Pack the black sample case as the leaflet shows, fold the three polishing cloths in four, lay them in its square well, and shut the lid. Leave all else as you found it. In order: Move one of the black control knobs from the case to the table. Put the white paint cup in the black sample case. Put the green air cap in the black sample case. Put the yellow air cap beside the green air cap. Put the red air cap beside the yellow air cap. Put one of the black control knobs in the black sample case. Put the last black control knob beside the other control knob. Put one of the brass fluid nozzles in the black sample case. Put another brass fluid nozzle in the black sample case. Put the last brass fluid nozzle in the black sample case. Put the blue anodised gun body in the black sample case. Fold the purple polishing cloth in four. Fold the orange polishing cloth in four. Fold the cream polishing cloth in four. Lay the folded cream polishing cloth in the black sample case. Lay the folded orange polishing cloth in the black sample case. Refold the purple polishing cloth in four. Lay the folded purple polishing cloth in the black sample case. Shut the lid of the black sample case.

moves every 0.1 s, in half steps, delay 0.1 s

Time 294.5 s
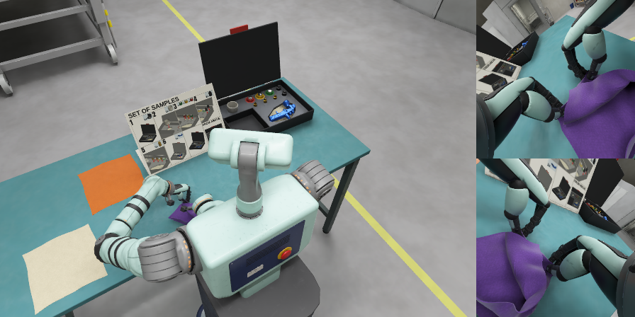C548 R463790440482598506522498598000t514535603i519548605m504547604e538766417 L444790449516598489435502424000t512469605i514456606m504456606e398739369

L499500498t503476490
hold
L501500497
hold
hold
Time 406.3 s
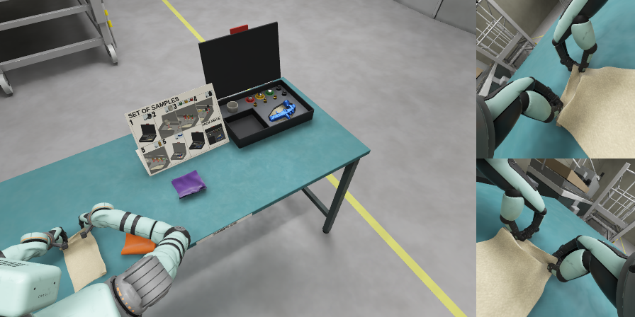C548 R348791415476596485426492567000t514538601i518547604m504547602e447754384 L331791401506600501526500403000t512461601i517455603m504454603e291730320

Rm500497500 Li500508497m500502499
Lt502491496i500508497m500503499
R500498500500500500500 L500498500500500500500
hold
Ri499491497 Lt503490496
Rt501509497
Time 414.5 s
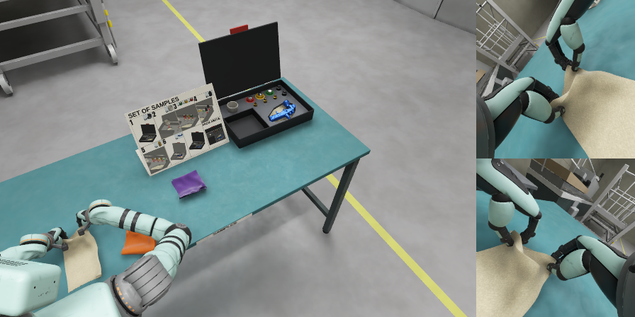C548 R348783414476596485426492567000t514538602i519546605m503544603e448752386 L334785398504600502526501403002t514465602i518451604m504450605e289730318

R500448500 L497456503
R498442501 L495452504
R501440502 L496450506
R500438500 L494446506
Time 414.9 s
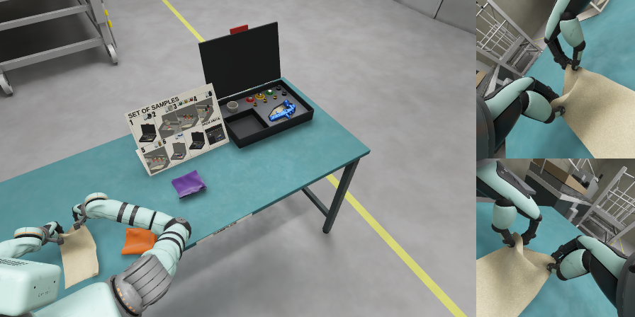C548 R348773414476596485426492567000t514538602i519546605m503544603e447748389 L333776399504600502526501403002t514465602i518451604m504450605e287725319

R500438500 L494448506
R499438503 L494450506e497464509
R497440505 L494450508
R496446508 L490454509
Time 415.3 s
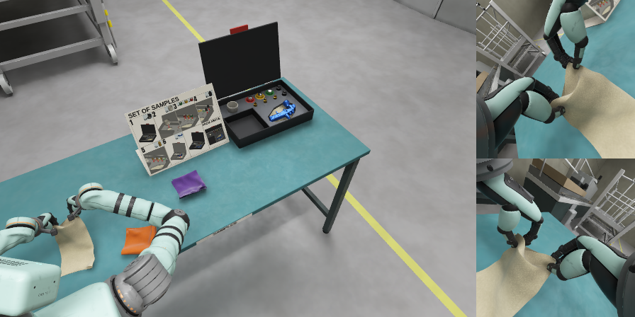C548 R348760415476596485426492567000t514538602i519546605m503544603e446742394 L332764401504600502526501403002t514465602i518451604m504450605e286718321

R495450510 L489458512
R492452513 L488458515
R492454513 L489460516
R492454515 L489460516
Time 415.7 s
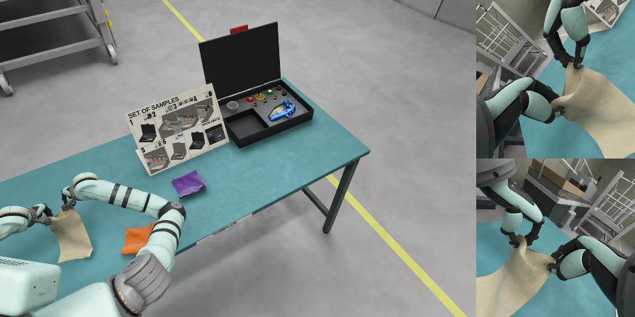C548 R346750417476596485426492567000t514538602i519546605m503544603e444736397 L329755405505600502526501403002t514465602i518452604m504450605e286712323

R492454513 L489462516
R492454513 L487460517
R492456515 L488462515
R494460513 L490466514
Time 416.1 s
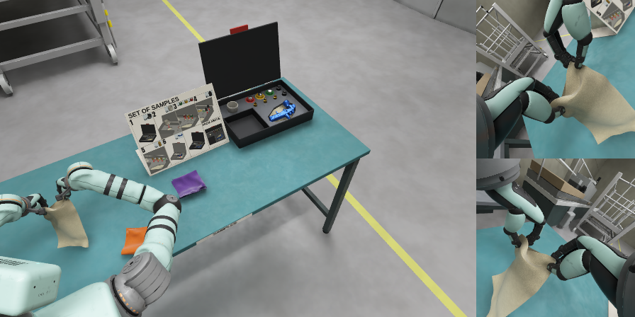C548 R344741421476596484426493567000t514538602i519546605m503544603e440730400 L327746409505600502526501403002t514465602i518452604m504450605e287707324

R495466510 L489472512
R496474508m501497499 L492478507
R497480503 L495486504
R500486500i498489495
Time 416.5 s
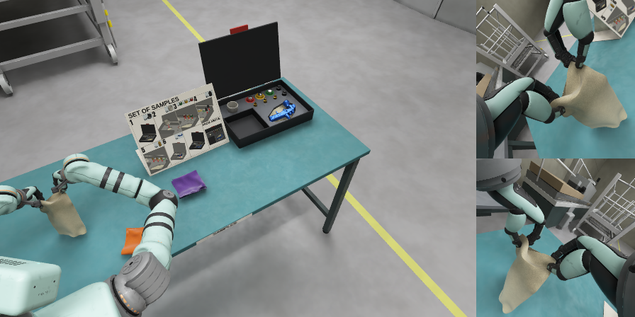C548 R343736423476596485426493567000t514538602i519546605m503544603e438725402 L325741412505600502526501403002t514465602i518452604m504450605e288703326

L497498497
hold
hold
hold
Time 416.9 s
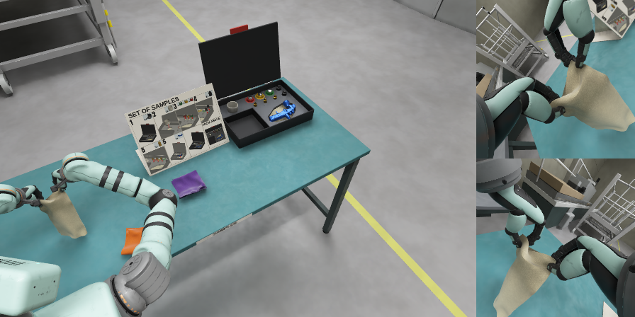C548 R343734423476596485426492567000t514538602i518546605m504544603e437725402 L325740412505600502526501403002t514465603i518452604m504450605e288703326

L499500498
hold
L499500496
hold
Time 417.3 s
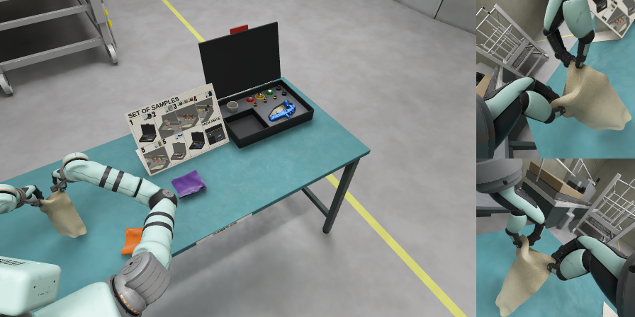C548 R343734423476596485426492567000t514538602i518546605m504544603e437725402 L325740412505600502526501403002t514465603i518452604m504450605e288703326

hold
hold
R496498508511500507500 L493500504508500506500
R492498515521500512500 L489502512519500513500
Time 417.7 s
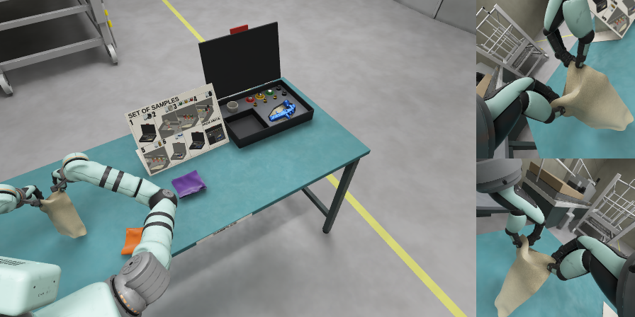C548 R343734423476596485426492567000t514538602i518546605m504544603e437725402 L325740412505600502526501403002t514465603i518452604m504450605e288703326

R494500513523500513500 L491506511523500513500
R496504506521500514500 L494508506523500513500
R503510495516500510500 L500514494516498510500m500505498
R511516482510500505500 L510520480508500504500
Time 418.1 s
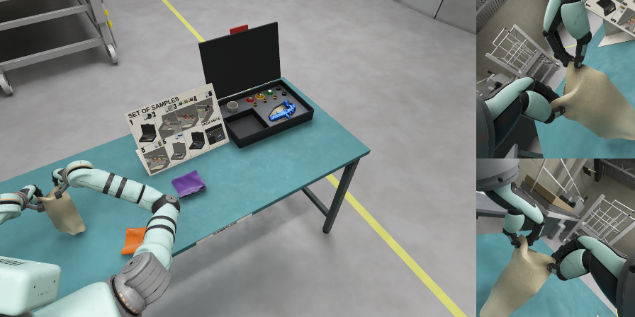C548 R341736426466594501428474564000t514538602i518546605m504544603e439730400 L323742415494598519525520405001t514465603i518452604m504450605e287706324

R518520471e518532485 L515524470505500503500
R520522466503500503500 L518526465503500503500
R522524463501500502500 L519528462
R523526463497500499500 L521530461497500499500
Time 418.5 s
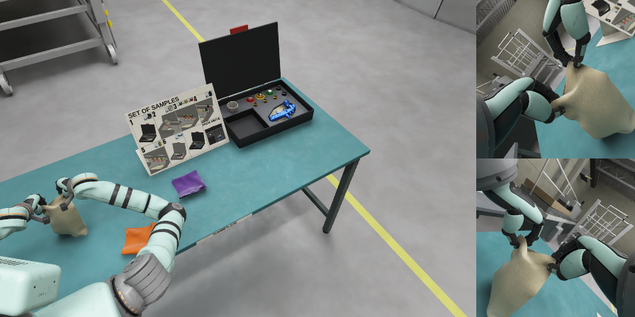C548 R344741421464593504428470563000t514538602i518546605m504544603e444737397 L326746410493597522524523406001t514465603i518452604m503451605e285711322

R523530461497500497500 L520532460495500497500
R523530461497500497500 L520534460495500497500e497516492
R523530461495500497500 L522534459495500497500e498514494
R523530461495500497500 L522532459495500497500
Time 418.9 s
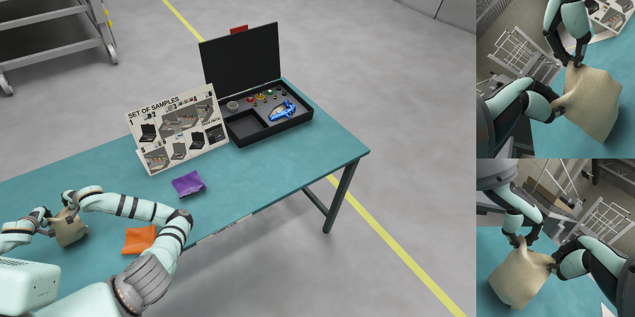C548 R349748412466594502428472564000t514538602i518546605m504544603e449742394 L332754401494598520525521405001t514465603i518452604m503451605e284715320

R523530461495500497500 L520532460495500497500
R523528461495500497500 L521532461495500497500
R520528466495500497500 L520532464495500497500
R518528471495500497500 L517532469495500497500i499510496
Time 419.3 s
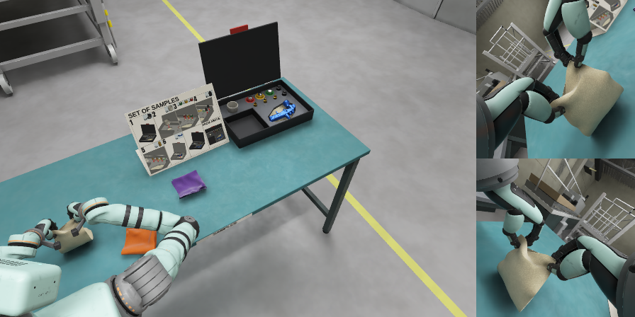C548 R354756404467594499428476565000t514538602i518546605m504544603e455746390 L337762393496599517525517405001t514465603i518452604m503451605e284719318

R516528472496498495500 L514532472495500497500
R516528473496498495500 L514530472495498497500
R516528473495500497500 L514530472495500497500
R516528473495500497500 L514530472495500497500
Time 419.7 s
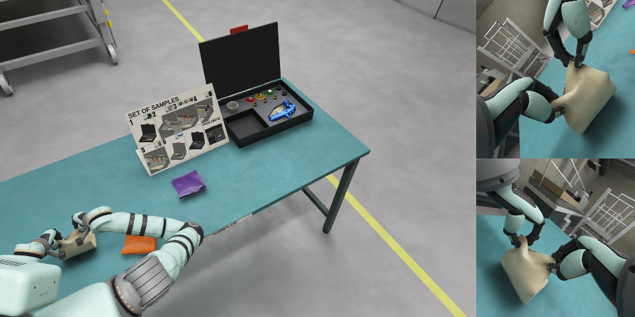C548 R357762399470595496427479565000t514538602i518546605m504544603e458750386 L340768388498599514526514404001t514465603i517452604m503451605e285724317

R515528474495500497500 L514530472493500498500
R515526476495500497500 L514530472495500497500
R514524479495500497500 L513528475495500497500
R510520480497500497500 L510524480e503510497
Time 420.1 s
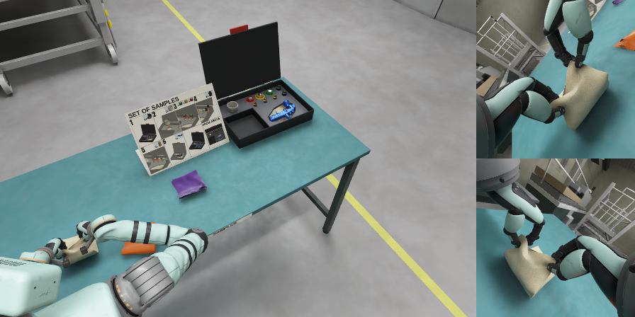C548 R361769393471595492427483566000t514538602i518546605m504544603e462753382 L343775382500600510526509404001t514465603i517452604m503451605e286729315

R510512484 L506516485497500499500
R507506489497500499500 L504510488
hold
hold
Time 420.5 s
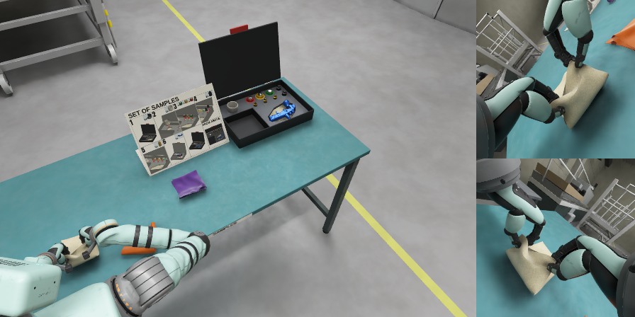C548 R363773390473596490426486566000t514538602i518546605m504544603e464755380 L345779379501600508526508404001t514465603i517452604m503451605e286731315

hold
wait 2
R494502508497500499500 L494500506497500499500
R489506518 L490502514495500497500
R489506523495500497500 L487502517494500496500
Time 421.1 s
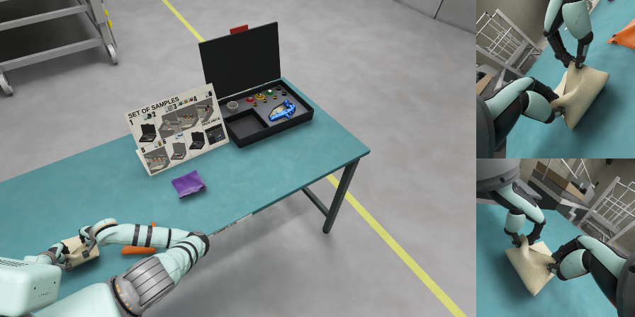C548 R362773391473596489426487566000t514538602i518546605m504544603e463754380 L344779380502600507526506404001t514465603i517452604m503451605e286730315

R489506523495500497500 L487502517494500496500
R487508523495500497500 L489502516495500497500
R486510521495500497500 L489502516495500497500
R488512521497500497500 L489504518
